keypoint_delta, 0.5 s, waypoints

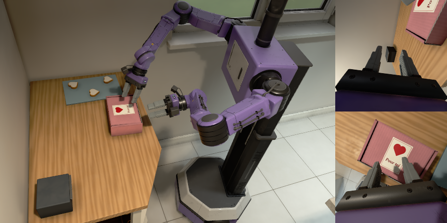R -91 836 966, -28 89 -35, -79 -1 61, 51. L 16 806 853, -94 21 -26, 20 98 5, 44. Base. Camera 971, 7 68 73, 99 -11 0

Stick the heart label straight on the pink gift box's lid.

R508434538493499495491501521 L500500501 B500500500
